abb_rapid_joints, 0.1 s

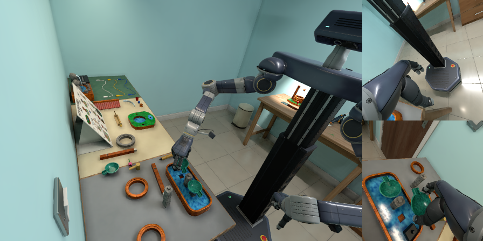R joints 56 63 -100 90 56 -44 12, 530 -177 152, 0 1 -100, 87 49 0, 61, tips 15 8 124, 24 83 125, 7 83 126, -10 42 58, -22 41 52. L joints 66 57 -101 97 91 -100 -111, 294 213 150, -2 0 -100, 85 52 -1, 80, tips 15 1 124, 24 -94 126, 7 -94 126, -10 -40 66, -21 -39 59. Torso joints 690. Base. Camera 904 294 789, -48 -69 -55, -86 49 14
T_ROB_R: MoveAbsJ [56.3,63.4,-100.2,89.6,56.2,-44.0,12.2], vmax, fine, tool0;
T_ROB_R: g_MoveTo 60.7;
T_ROB_R: Set_thumb [15.2,7.6,124.5];
T_ROB_R: Set_index [23.9,83.1,125.5];
T_ROB_R: Set_middle [6.7,83.4,125.6];
T_ROB_R: Set_ring [-9.8,41.9,57.8];
T_ROB_R: Set_little [-21.5,40.8,52.4];
T_ROB_L: MoveAbsJ [65.7,57.3,-100.6,97.2,90.9,-99.7,-110.5], vmax, fine, tool0;
T_ROB_L: g_MoveTo 80.1;
T_ROB_L: Set_thumb [15.3,1.0,124.4];
T_ROB_L: Set_index [23.9,-94.2,125.7];
T_ROB_L: Set_middle [6.6,-94.1,125.7];
T_ROB_L: Set_ring [-9.7,-39.9,65.6];
T_ROB_L: Set_little [-21.3,-38.7,59.4];
Set_torso [690.2];
Set_base [0.0,0.0,0.0];

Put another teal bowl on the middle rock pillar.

T_ROB_R: MoveAbsJ [54.7,64.3,-101.7,92.2,60.2,-43.4,6.5], vmax, fine, tool0;
T_ROB_R: g_MoveTo 46.2;
T_ROB_R: Set_thumb [14.9,13.9,124.5];
T_ROB_R: Set_index [23.5,78.7,125.4];
T_ROB_R: Set_middle [6.6,79.8,125.2];
T_ROB_R: Set_ring [-10.0,41.4,58.1];
T_ROB_R: Set_little [-21.2,40.8,52.3];
T_ROB_L: MoveAbsJ [65.6,57.4,-100.5,97.3,91.0,-99.8,-110.4], vmax, fine, tool0;
T_ROB_L: Set_thumb [15.4,1.3,124.4];
T_ROB_L: Set_index [23.7,-93.5,125.6];
T_ROB_L: Set_middle [6.5,-94.0,125.6];
T_ROB_L: Set_ring [-9.7,-40.1,65.8];
T_ROB_L: Set_little [-20.9,-38.8,58.8];
Set_torso [689.3];
